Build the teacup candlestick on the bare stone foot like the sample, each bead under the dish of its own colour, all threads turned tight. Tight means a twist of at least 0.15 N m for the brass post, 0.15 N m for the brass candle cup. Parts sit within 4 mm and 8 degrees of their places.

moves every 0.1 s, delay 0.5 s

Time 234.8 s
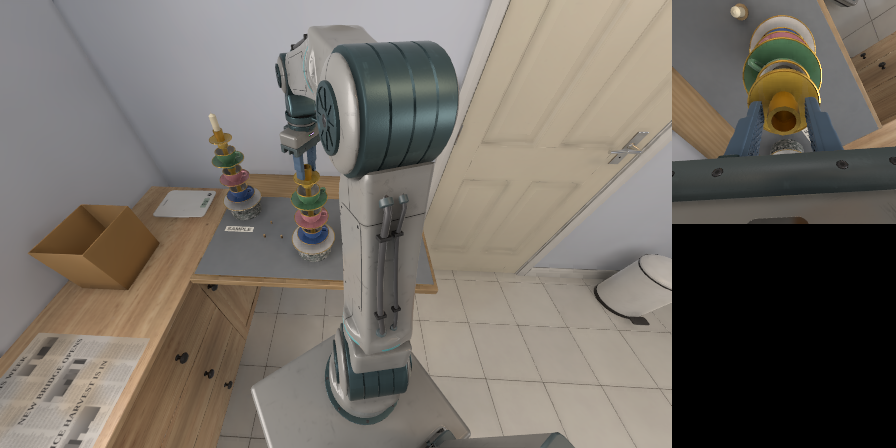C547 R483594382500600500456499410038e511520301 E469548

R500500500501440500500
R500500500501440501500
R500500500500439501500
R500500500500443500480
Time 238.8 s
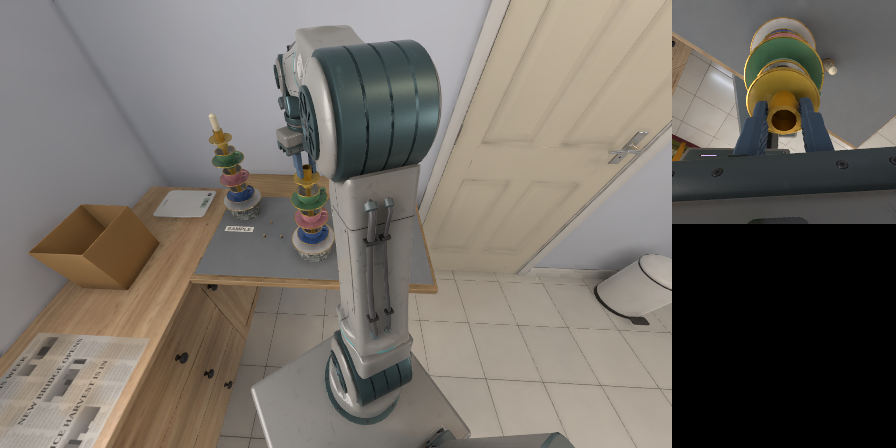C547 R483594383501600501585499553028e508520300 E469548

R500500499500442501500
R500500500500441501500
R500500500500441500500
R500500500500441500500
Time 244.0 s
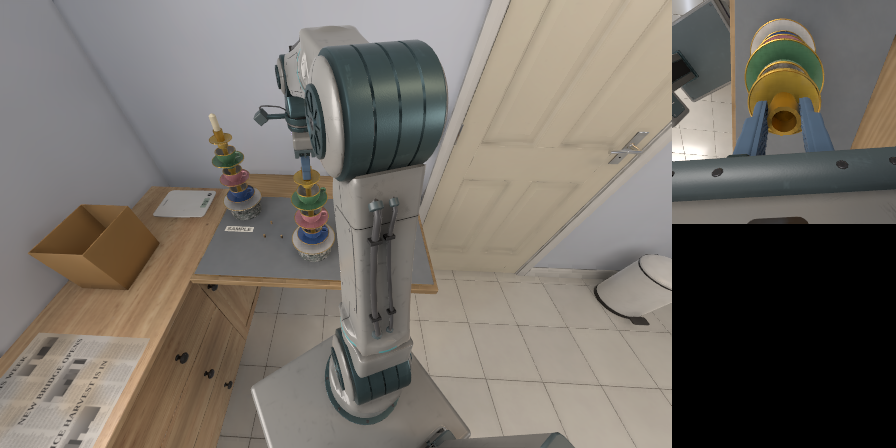C547 R483595383500600501488499599028e509520300 E469548

hold
hold
hold
R501500500
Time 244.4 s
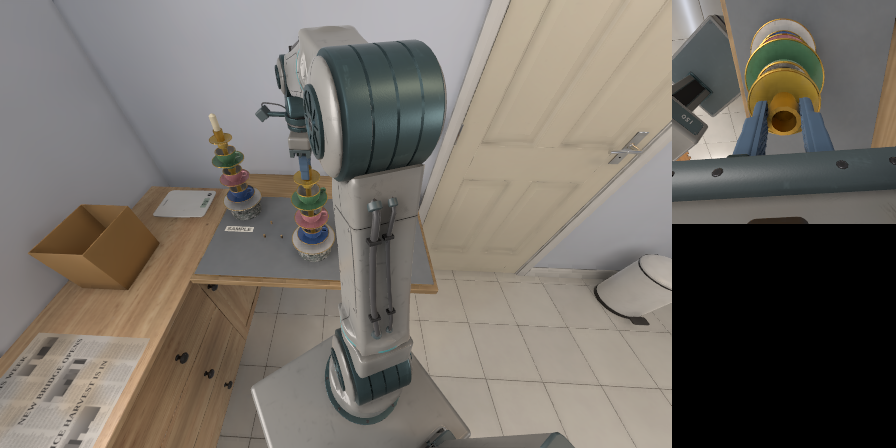C547 R483595383500600501507499600028e509520300 E469548

R501502500500504500500
R501504500500510500500
R501506500500515500500
R501506500500516500500
R501506500500513500500
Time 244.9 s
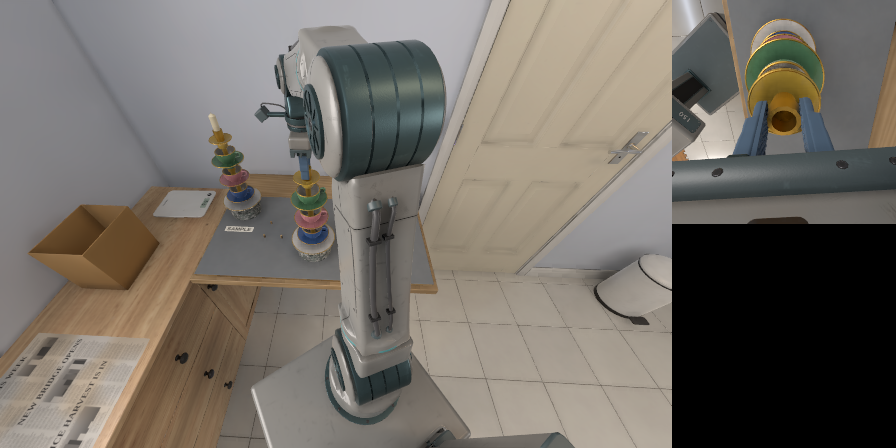C547 R483595383500600501503499600028e508520300 E469548

R501505500500510499500
R501505500500507499500
R500505500500507500500
R500505500500507500500
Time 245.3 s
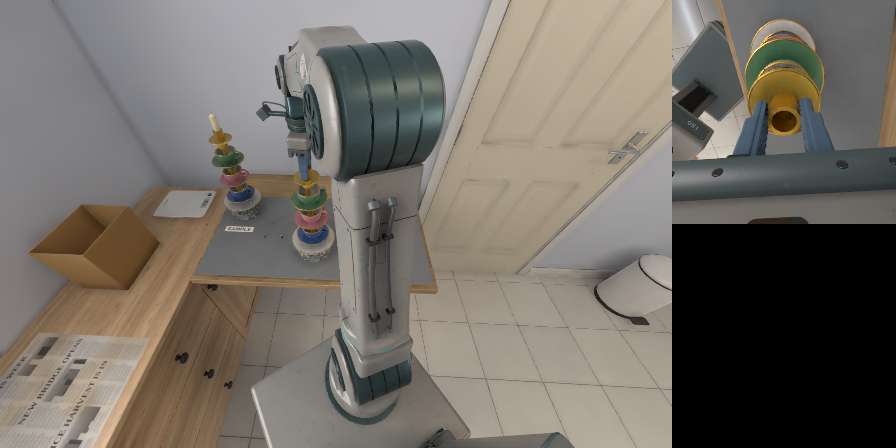C547 R483595383500600501516499599028e508520300 E469548

R500505500499507500500
R500500501500499500500
hold
hold
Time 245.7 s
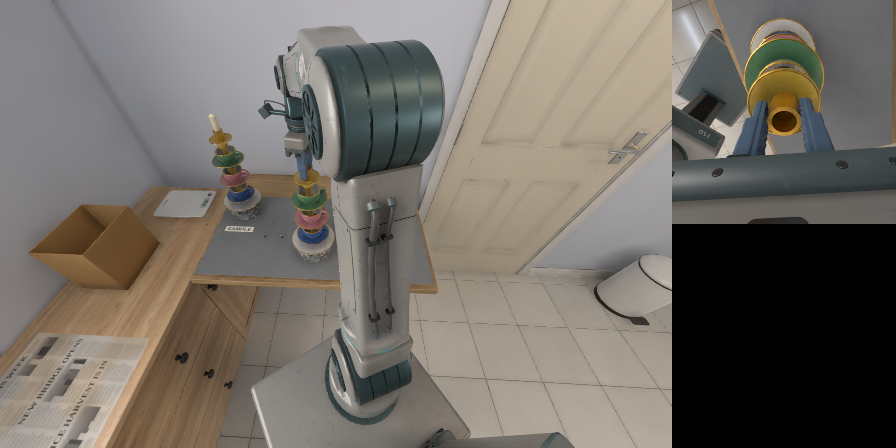C547 R483595383500600501527499596028e508520300 E469548

hold
hold
R500500500500499500513
hold
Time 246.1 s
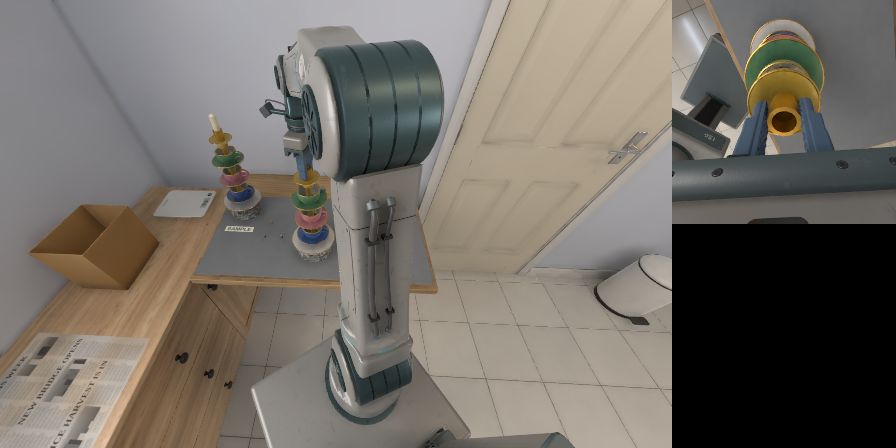C547 R483595383500600501529499596028e508520300 E469548

R500500500
hold
hold
hold
R510491498
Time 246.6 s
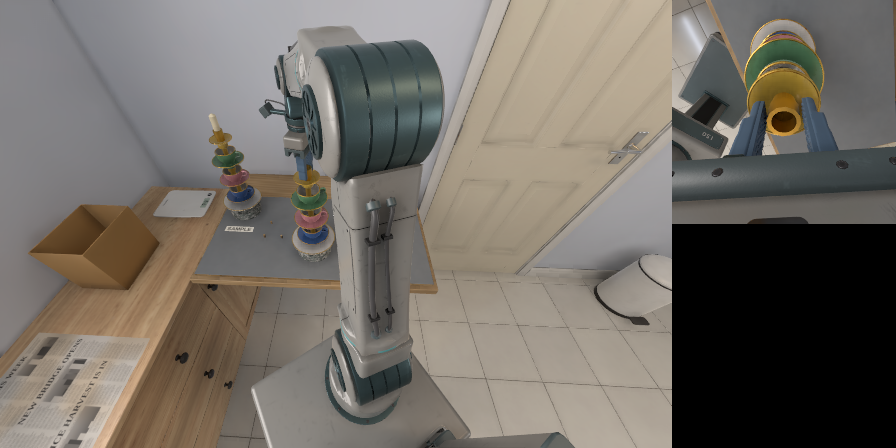C547 R483595383500600501529499596041e508520300 E469548

R521484496500501500496
R534493500501504502500
R541512506501506504497
R540532511502508505500
R534544512502509505500
R526552510502510505500
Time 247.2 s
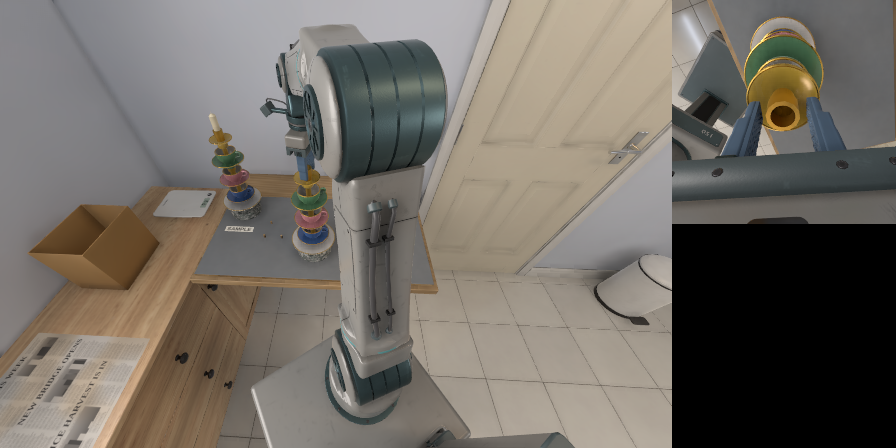C547 R485593382500600501528499596041e509520299 E469548

R521555509502510505500
R518556508502510505500
R518556507503510504500
R516557506503509504500
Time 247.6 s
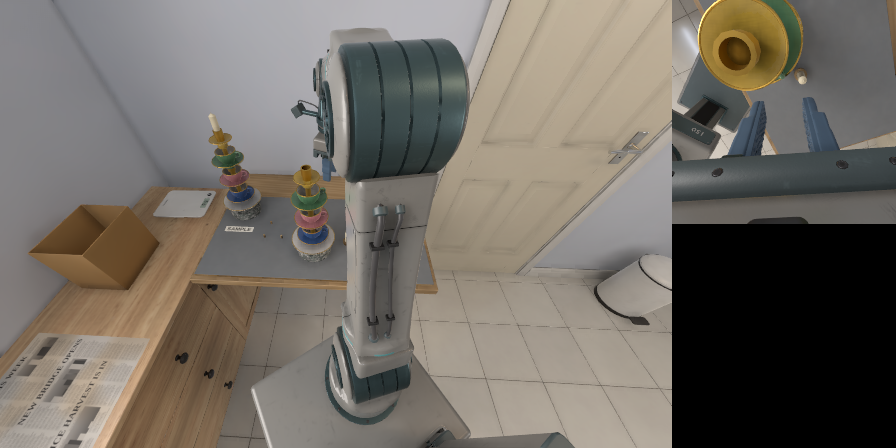C547 R501602385494600504538499593034e512520299 E469548

R512557505503508504500
R508556503502506503500
R504554501501505502500
R501544500501503501500
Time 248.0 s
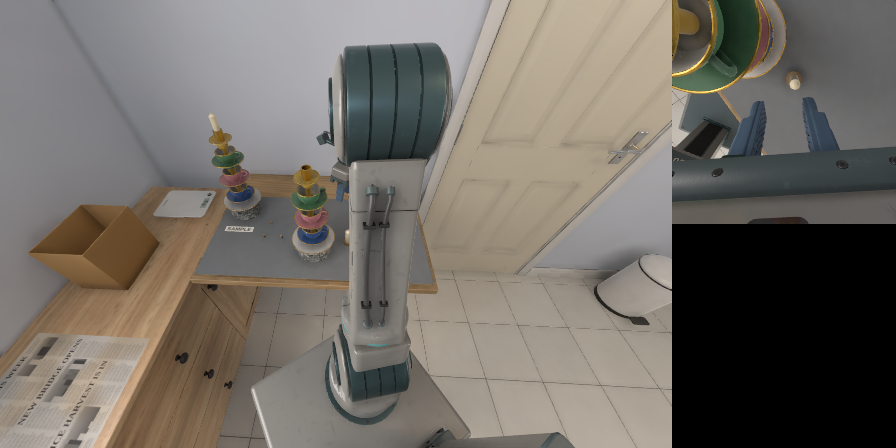C547 R508621388488599507549500587034e513522306 E469548

R500531500501502501500
R500515500
R500506499
hold
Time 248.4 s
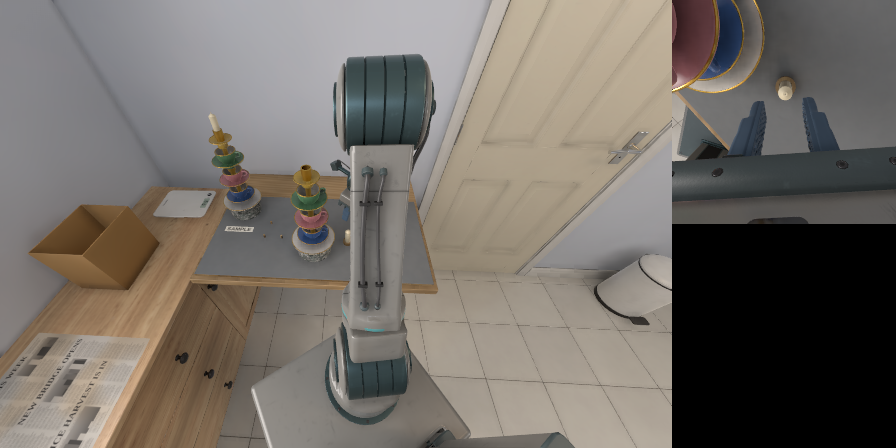C547 R512644390484598511557500582034e514526318 E469548

hold
hold
R500509500
R500518500
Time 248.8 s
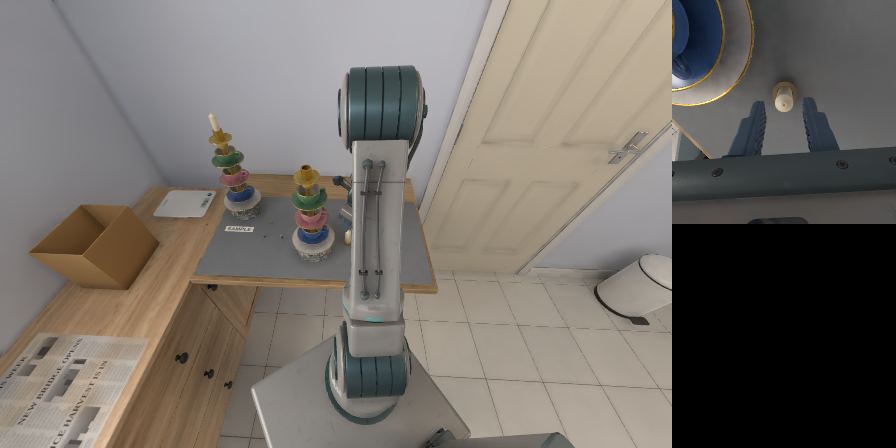C547 R512655390483598513559500581034e515531327 E469548

R500523500
R500520500
R500517499
R500515500
R500510500
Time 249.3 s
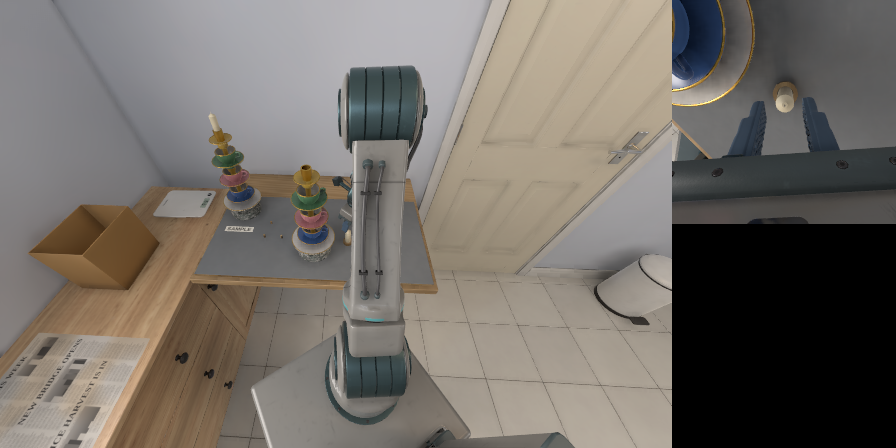C547 R512656390483598513559500581034e515531328 E469548

hold
hold
R500500500500500499478
hold
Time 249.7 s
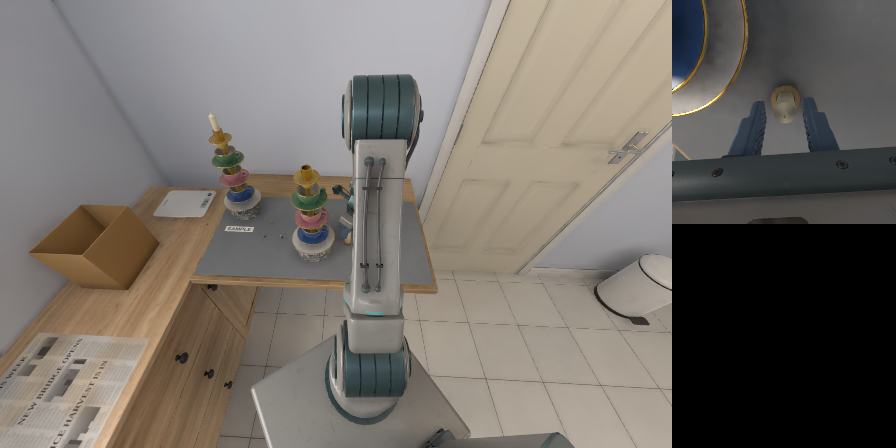C547 R512664390483598513559500581034e517535333 E469548

hold
hold
hold
hold
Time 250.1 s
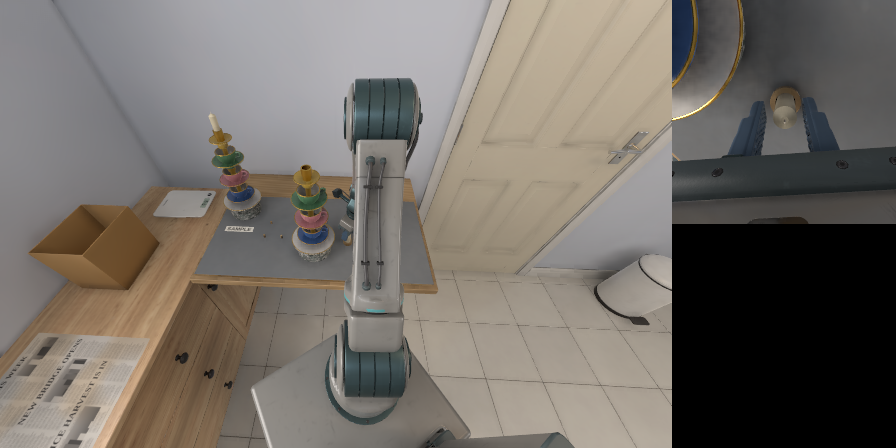C547 R512667390483598513559500581034e517537335 E469548

hold
hold
R500500500499500501492
hold
